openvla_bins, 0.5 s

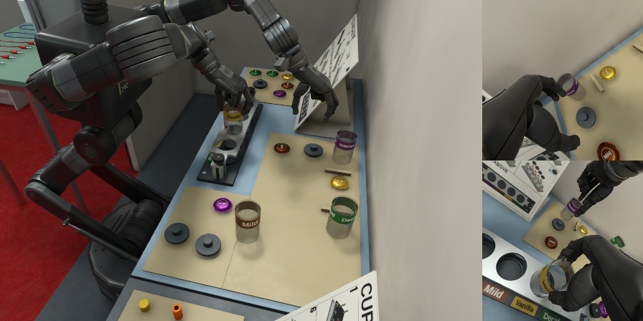R -22 -151 987, 1 75 67, 97 15 -19, 48, tips 13 14 124, 23 77 125, 6 77 125, -10 43 55, -22 42 50. L 195 -134 950, -1 76 65, -97 -16 18, 70, tips 15 -4 124, 24 -89 125, 6 -90 125, -10 -40 66, -22 -39 59. Base. Camera 660, 0 -76 -65

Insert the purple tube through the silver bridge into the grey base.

128 129 127 128 128 128 89 128 128 128 128 128 128 128 128 128 128 128 128 128 128 128 190 145 119 128 128 127 186 128 128 128 128 128 128 128 128 128 128 128 128 128 128 128 128 128 128
